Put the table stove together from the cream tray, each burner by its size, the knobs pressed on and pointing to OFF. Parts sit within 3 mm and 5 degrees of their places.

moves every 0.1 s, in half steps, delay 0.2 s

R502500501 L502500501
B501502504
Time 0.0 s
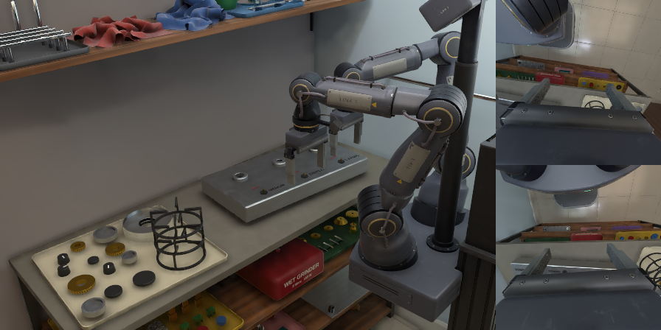C526 R567672620500600500429500430110e643601635 L530658552500600500429500430110e600604518

B504507514
R499498497 B507514528
L497500497 B510521542
B513526553
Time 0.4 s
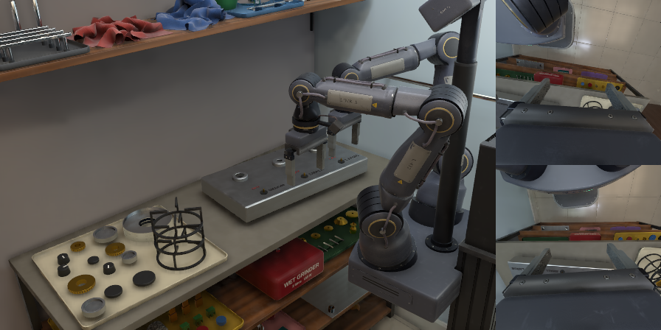C526 R564672618500600500431500428110e640601635 L529658549500600500431500428110e600604517

B516531562
B517534569
B517536572
B517536572
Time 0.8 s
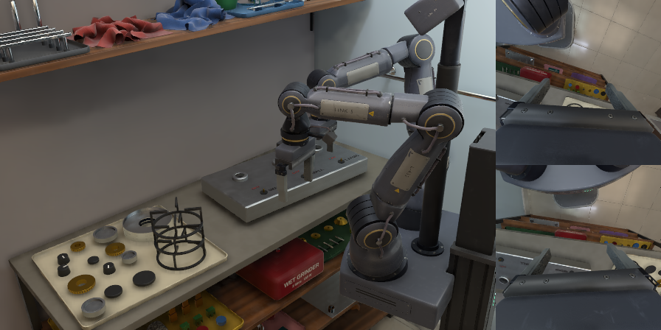C526 R543672602500600500444500417110e617601633 L520658528500600500444500417110e596605510

B517535571
B515532566
B513528557
B512523547
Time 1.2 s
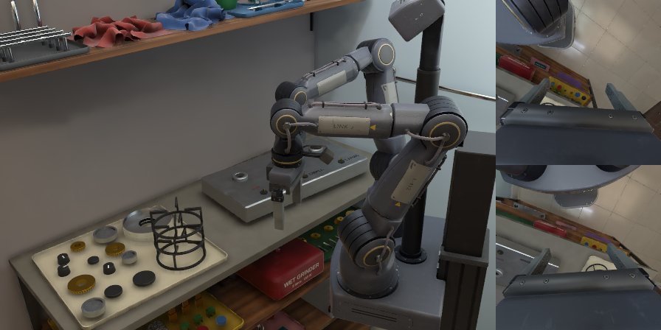C526 R521672578500600500463500407110e587601624 L514658501500600500463500407110e593605499

B509518535
B505510521
B503504509
B506502510
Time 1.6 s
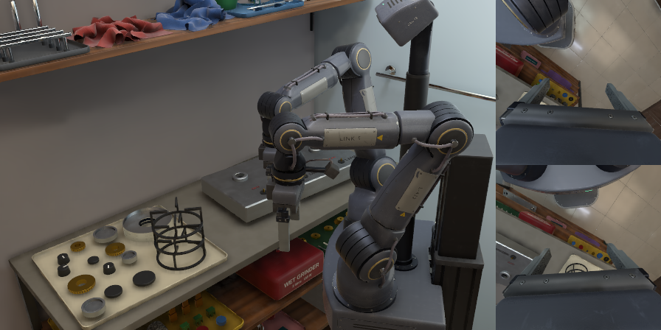C526 R510672561500600500476501403110e568601614 L514658483500600500476500403110e592605492

B513505521
B522510536
B530514549
B535517559
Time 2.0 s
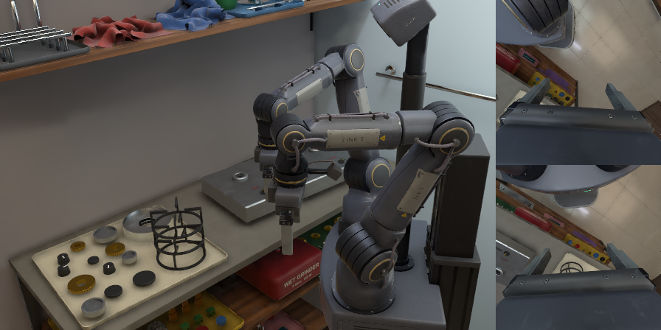C526 R506672557500600500481500402110e562601612 L514658480500600500481500402110e591605491

B539520567
R500500500 B541521571
B543521574
B541520571
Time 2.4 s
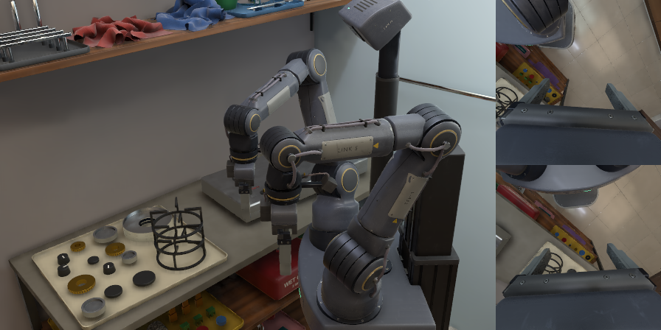C526 R488672537500600500499500400110e535601603 L510658463500600500499500400110e585605489

B538519566
B535518560
B530515552
B523511539
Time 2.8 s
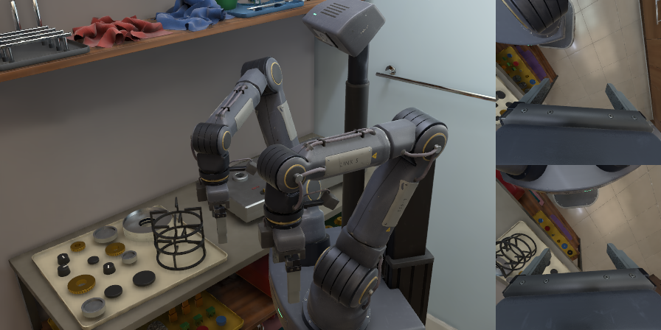C526 R473672511500600500520500402110e504601586 L510658443500600500520500402110e577605484

B516507527
B507503512
hold
hold
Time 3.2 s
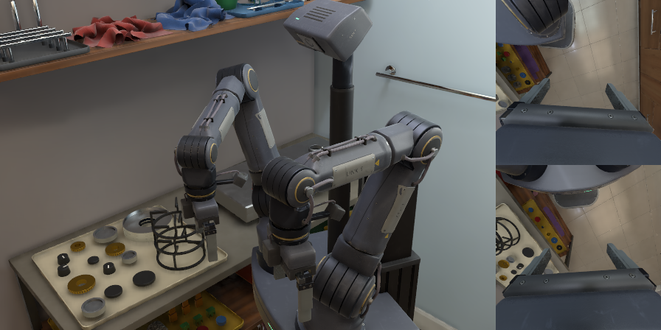C526 R467672497500600501531500405110e488601572 L511658433500600500531500405110e574605481

hold
hold
hold
hold
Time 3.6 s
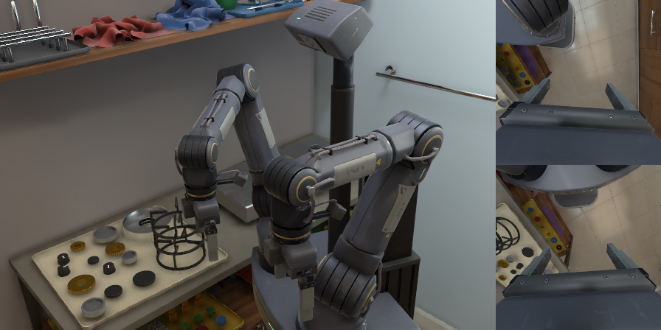C526 R467672497500600500531500405110e488601572 L512658434500600500531500405110e573605481

hold
B493497500
B481492500
B472487499
B472487499
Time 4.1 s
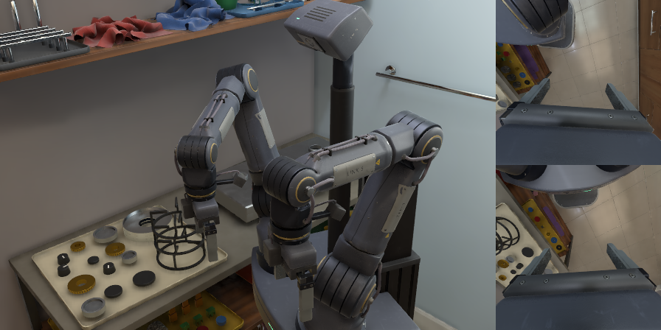C526 R467672498500600500531500405110e488601572 L512658434500600500531500405110e574604482

B482492500
hold
hold
hold
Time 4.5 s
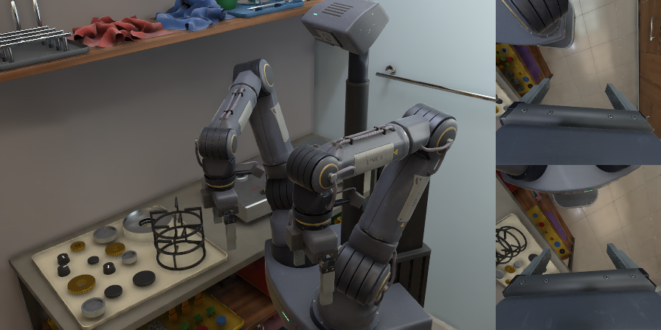C526 R478672507500600500531500405110e497601580 L522657443500600500530500405110e583605490

hold
hold
hold
hold
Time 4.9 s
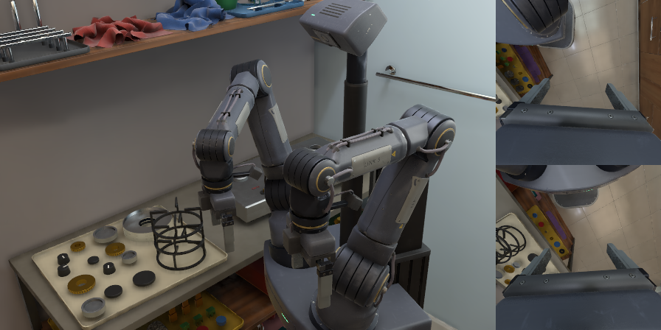C526 R476672505500600500530500405110e497601580 L520658442500600500531500405110e582604489

R499500504
R494502521500502500500
R485506542500504500500
R474512565500510500500
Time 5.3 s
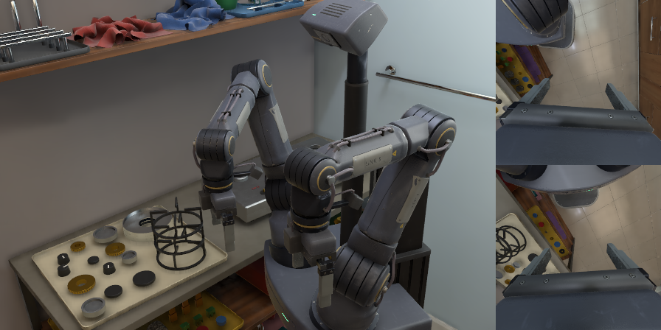C526 R476672506500600500530500405110e497601580 L521658442500600500531500405110e583605489

R464514583500516500500
R462516595500522500500
R460516598500526500460
R460516600500528500460
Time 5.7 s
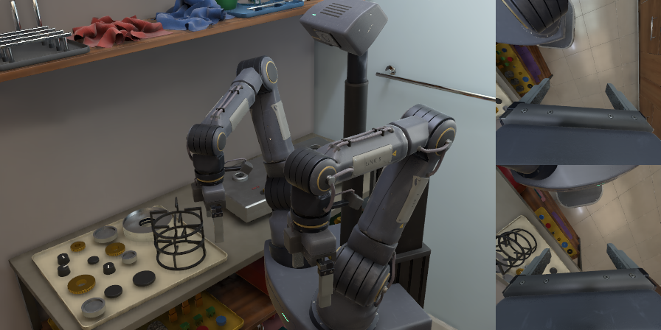C526 R470675521500600500521500402110e501601589 L521658442500600500531500405110e583604489

R460518598500530500460
R459518596502530501500
R458516598502532501460
R459516596502534501460
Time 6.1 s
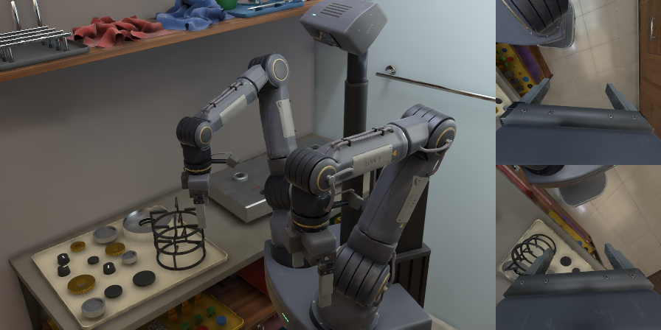C526 R461679543501600500499500400094e509602601 L521658442500600500531500405110e583604489

R458516598502536501460
R460516598500536500467
R458518598499536502500
R458518598501536503500
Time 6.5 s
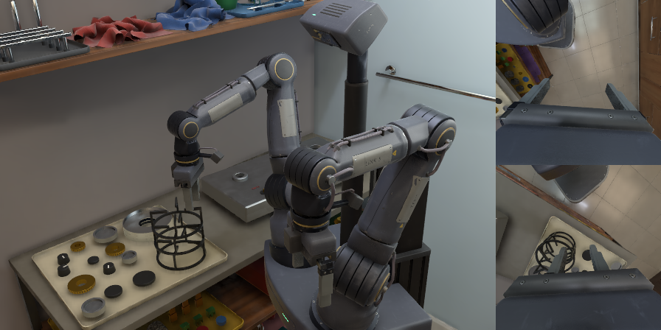C526 R451683565501600500473500404037e514603605 L521658442500600500531500405110e583604489

R458516598502536501500
R458516598502536501500
R459518596502536501500
R459518596502538501500
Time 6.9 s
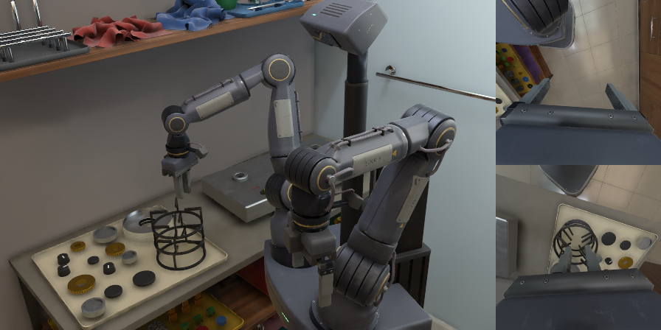C526 R442687586500600499448500415025e514603604 L521658442500600500531500405110e583605489

R459518596500536500500
R458522598500536500500
R459526596502534501500
R460534594502532501500
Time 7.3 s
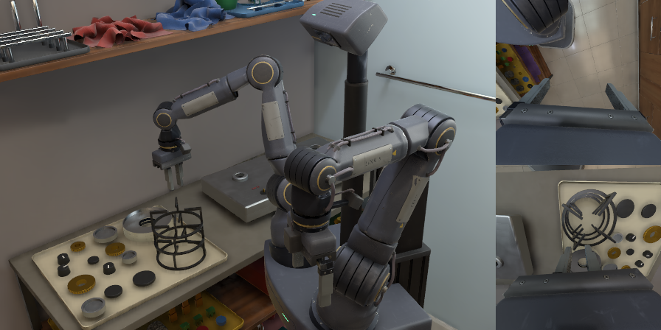C526 R433691608500600499426500432025e506603601 L521658442500600500531500405110e583605489

R461542592502532501500
R466554583502532501500
R472566570499528502500
R477578557499526502500
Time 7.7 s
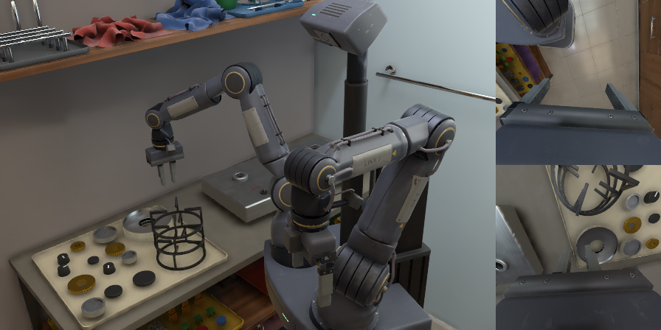C526 R424700628501600500412501453025e491606600 L520658442500600500531500405110e583605489

R483586543502524501500
R490584526502518501500
R495576513501514503500
R498560506
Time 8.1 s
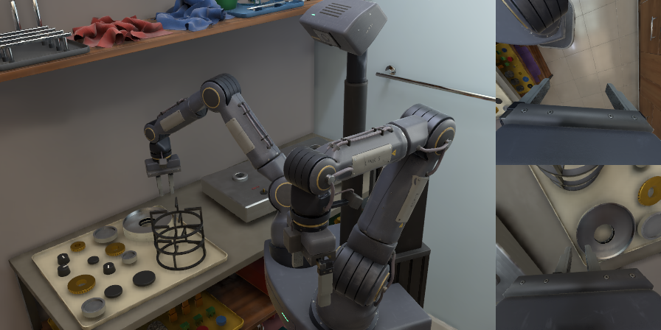C526 R419718640501600500404501471025e475616602 L520658442500600500531500405110e583605489

R499546502500502500500
R500536500
R501526498
R503514497
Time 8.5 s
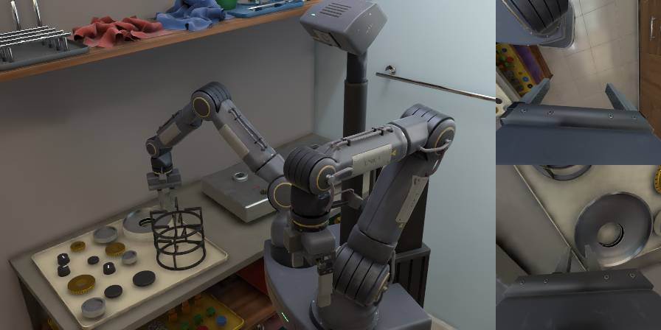C526 R418731642501600500403500475025e467622604 L520658442500600500531500405110e583605489

R503502499
hold
hold
hold
hold
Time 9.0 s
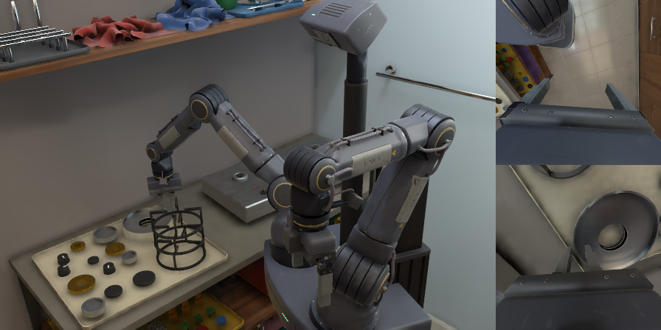C526 R418734641500600500403500475025e466624605 L520658442500600500531500405110e583604489

R503496499
hold
R503496499
hold
hold
R503498499
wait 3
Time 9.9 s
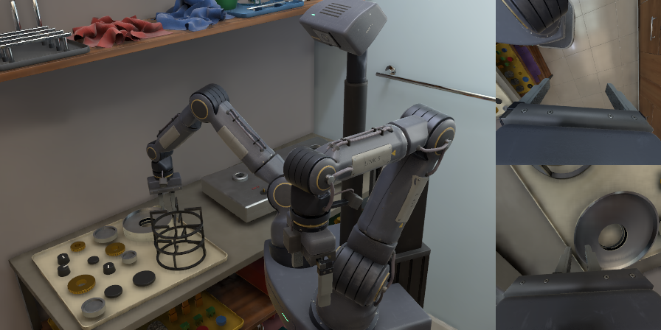C526 R419733641500600500403500475025e466624605 L520658442500600500531500405110e583605489

hold
R507502505500486500500
R511508509500474500500
R510520506500480500500
R504530500
R503526499
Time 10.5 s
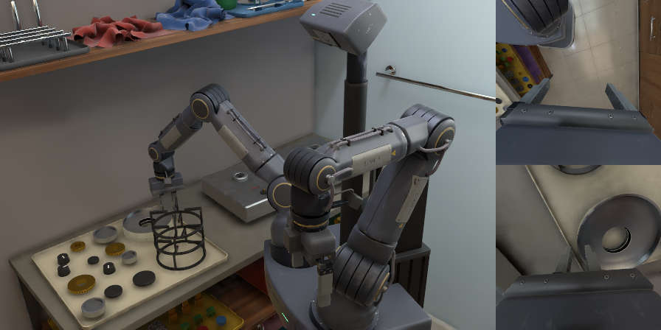C526 R420735643500600500407500464025e466624606 L520658442500600500531500405110e583605489

R501512498
R501502498
hold
R503498499499500502475
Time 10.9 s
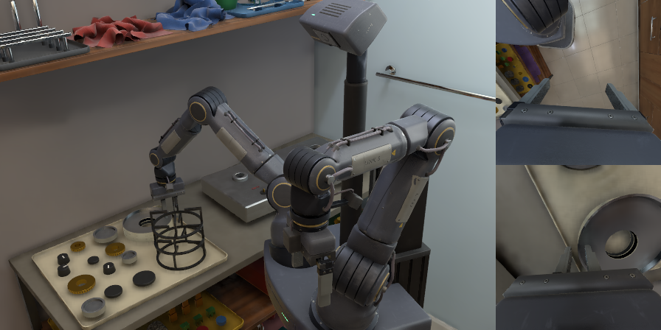C526 R420739643501600500407501463025e464627607 L520658442500600500531500405110e583605489

hold
hold
hold
hold
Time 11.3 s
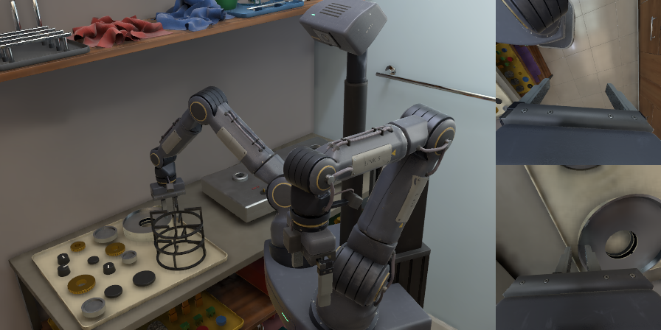C526 R420739643500600500407500463025e465626608 L520658442500600500531500405110e583605489

hold
hold
hold
hold
hold
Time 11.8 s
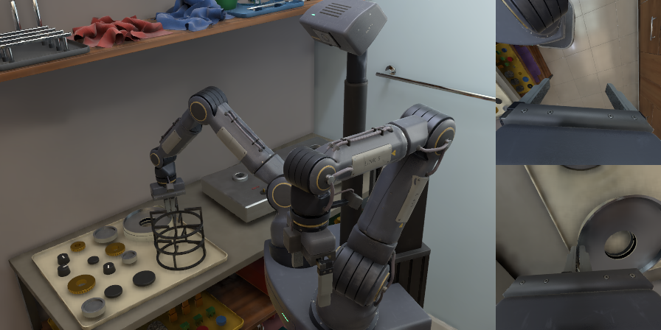C526 R420739643500600500407500463004e465626608 L520658442500600500531500405110e583605489

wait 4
R503478499
R506458502
R517446507500504500500
R531440515500510500500
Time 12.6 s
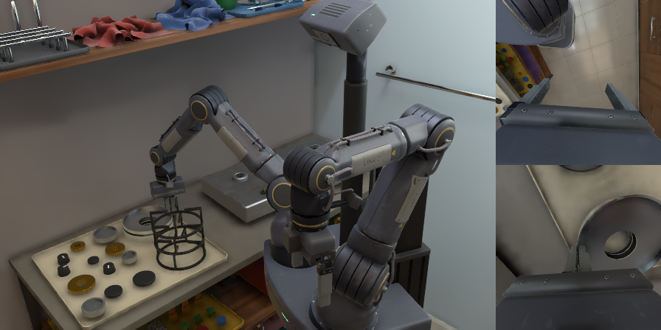C526 R420737643500600500407500463004e465626607 L520658442500600500531500405110e583605489

R552444525500514500500
R570452535500516500500
R582462542500520500500
R588470544500522500500
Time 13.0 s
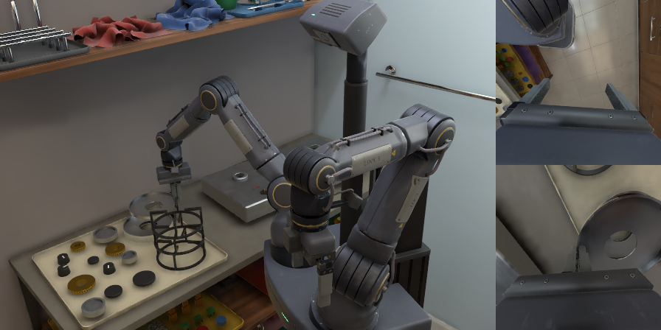C526 R429725647500600500405500470004e473619607 L520658442500600500531500405110e583604489

R592476546500524500500
R591478547500526500500
R591480547500526500500
R595482547500528500500
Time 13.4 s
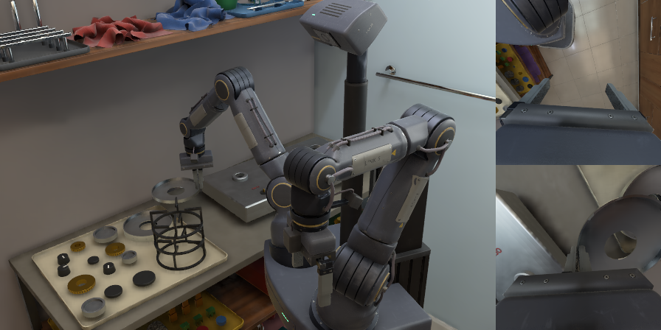C526 R448719657500600500401500487004e484613608 L521658442500600500531500405110e583604489

R592484546501528503500
R593484548502530501500
R591484547500530500500
R591486547500530500500
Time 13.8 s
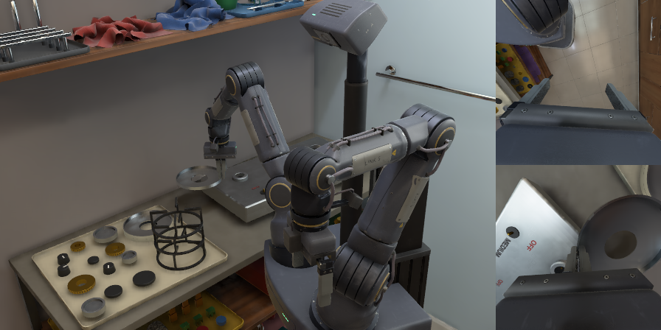C526 R468716668500600500400500509004e492610610 L521658442500600500531500405110e583604489

R595488549500530500500
R595490549500530500500
R593492546502530501500
R595492547502530501500
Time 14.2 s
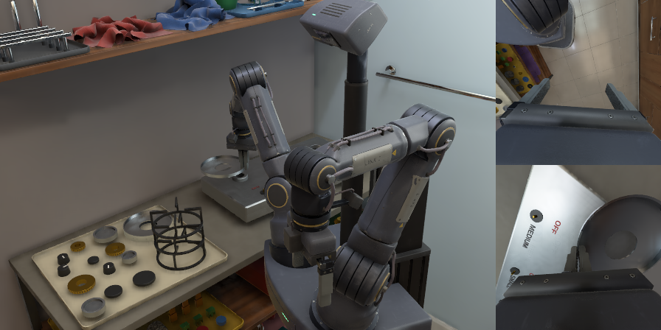C526 R488713679500600499405500531004e494611613 L521658442500600500531500405110e583604489

R593494548500530500500
R593496548500530500500
R591498547503528499500
R595498547503528499500
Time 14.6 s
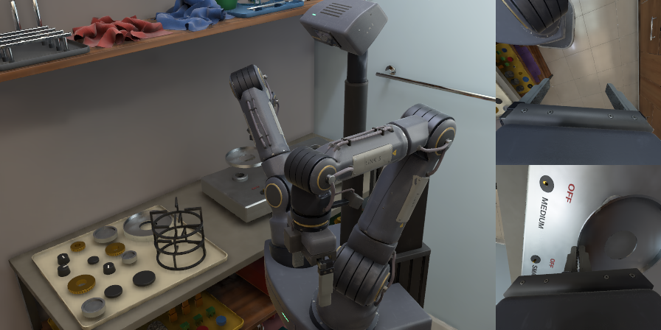C526 R509712689500600499415500552004e494616621 L521658442500600500531500405110e583604489

R592498546500526500500
R593500546500526500500
R593502548502524501500
R591502547502522501500
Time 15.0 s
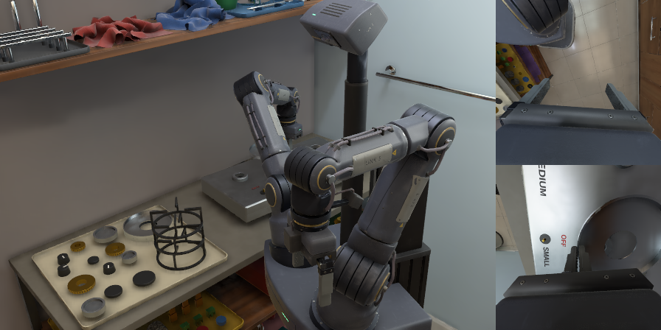C526 R529712700500600499428501569004e496625633 L521658442500600500531500405110e583604489

R590502545502520501500
R584502543502518501500
R576504537503516499500
R567506531501512498500
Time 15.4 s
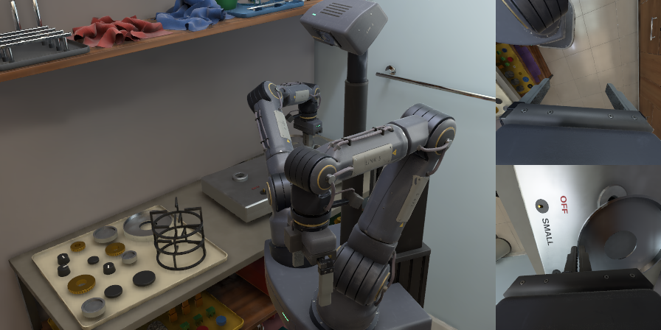C526 R549713711500600499440500580004e506637645 L521658442500600500531500405110e583604489

R554508526
R541510521
R525510512502500501500
R515512506
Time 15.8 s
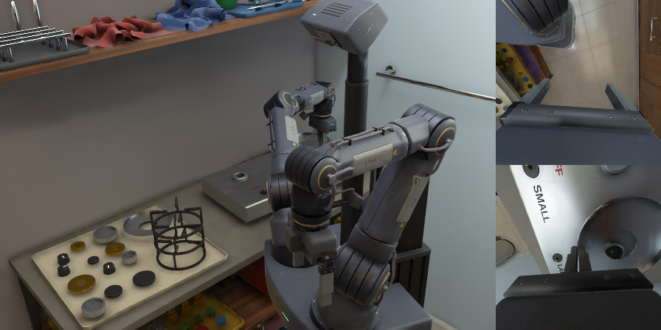C526 R563715718500600499446501584004e519647652 L521658442500600500531500405110e582604489

R506506502
hold
hold
hold
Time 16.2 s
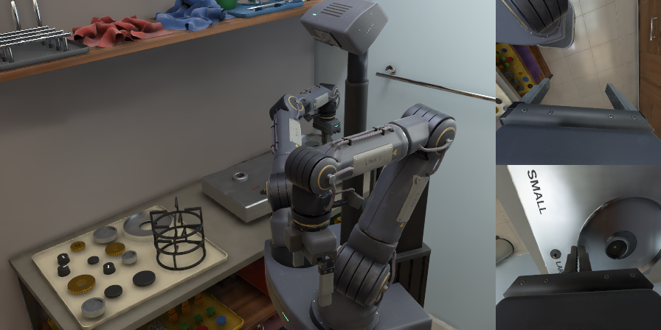C526 R566718719500600500446500584004e524652654 L521658442500600500531500405110e583604489

hold
hold
R496496499
hold
R497498497
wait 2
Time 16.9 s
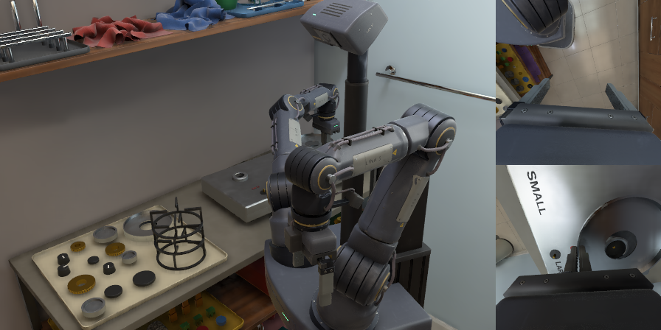C526 R565718720500600500446500584004e524651654 L521658442500600500531500405110e583604489

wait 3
R505492504
R511492509
R514502512
R514512512
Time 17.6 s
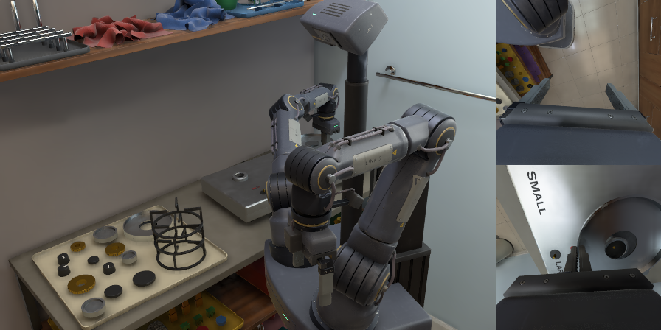C526 R566717720500600500446500584004e524652654 L521658442500600500531500405110e583604489

R511514509
R509510506
R504504501
hold
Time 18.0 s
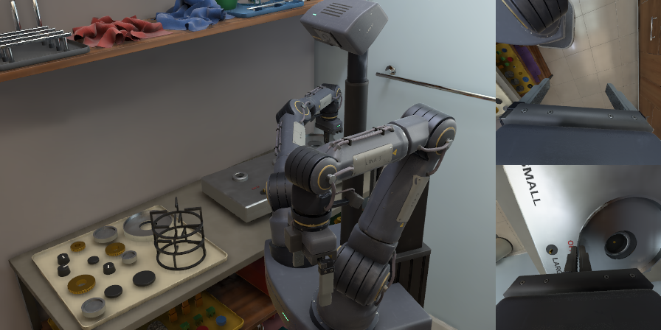C526 R569719723500600499446501584004e529657655 L521658442500600500531500405110e583604489

hold
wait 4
R499498497
R497500497
R497504497
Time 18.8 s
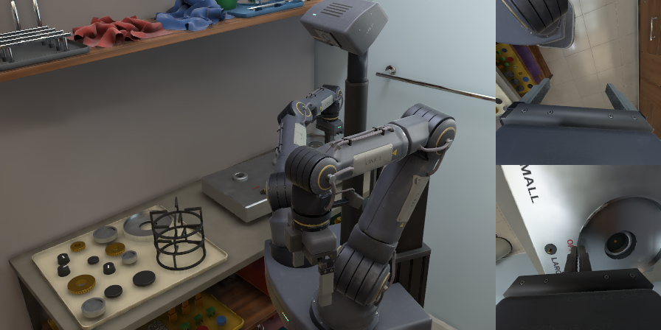C526 R569720723500600500446500584004e530658655 L521658442500600500531500405110e583604489

R498506499
R498508499
R499508497
R499510497
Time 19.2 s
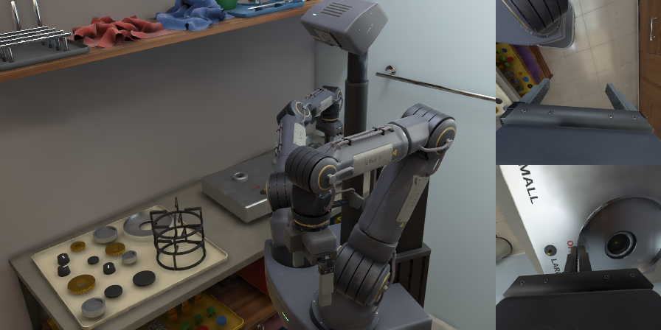C526 R569722723500600500446500584004e530658655 L521658442500600500531500405110e583604489

R499508497
R499508497
R498508499
R498508499
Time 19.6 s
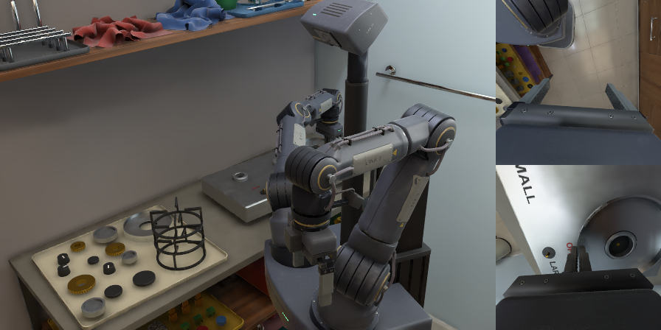C526 R569724723500600500446500584004e529659656 L521658442500600500531500405110e583604489

hold
hold
hold
R501498498500500500516
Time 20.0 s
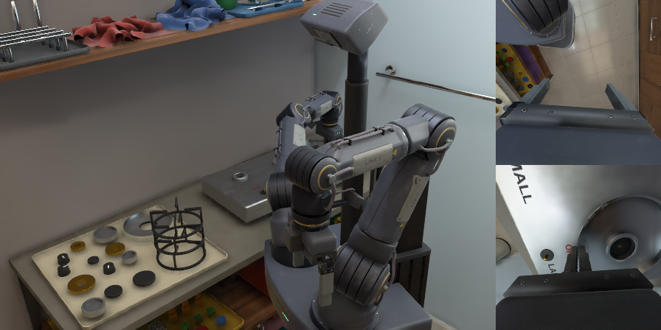C526 R569726723500600500446500584004e529659656 L521658442500600500531500405110e583604489

hold
hold
R499496497
hold
